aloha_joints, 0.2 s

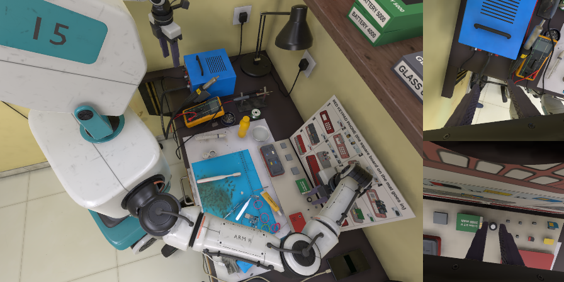R joints 85 60 -95 64 93 -83 30, 512 -494 44, -3 2 -100, -43 -90 0, 24. L joints 126 53 -109 106 113 -94 50, 423 259 250, 0 0 -100, 0 -100 0, 60. Torso joints 302. Base. Camera 82 -364 898, 31 33 -89, 75 -66 2
[2.202, 0.921, -1.907, 1.846, 1.974, -1.643, 0.874, 0.47, 1.492, 1.043, -1.661, 1.115, 1.623, -1.442, 0.515, 0.19, 0.302, 0.000, 0.000, 0.000]

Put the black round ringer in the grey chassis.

[2.203, 0.920, -1.906, 1.844, 1.975, -1.645, 0.874, 0.47, 1.511, 1.040, -1.705, 1.113, 1.644, -1.421, 0.514, 0.19, 0.301, 0.000, 0.000, 0.000]
